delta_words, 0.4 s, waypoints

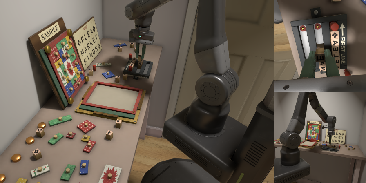R 50 490 980, 0 100 1, -97 0 23, 16. Camera 575, 4 58 81, 100 -7 0

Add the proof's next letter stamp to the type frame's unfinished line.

R left 1 down 15 near 13 ccw 2 close 16
